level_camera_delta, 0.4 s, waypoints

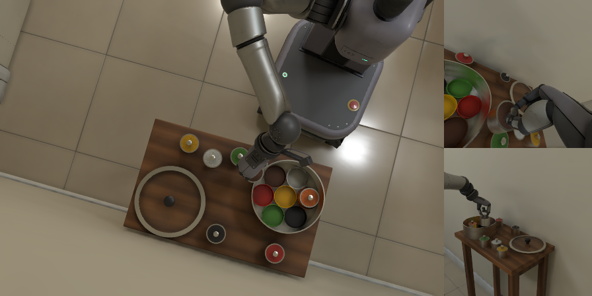R 79 1237 78, 4 100 -6, -77 0 -64, 3, tips 13 27 104, 13 49 105, 5 37 56, -8 34 50. Base. Camera 1388, 0 99 11, 100 0 0

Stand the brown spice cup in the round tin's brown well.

R567500498500485500497t501510497i502491497m500501497r500501498
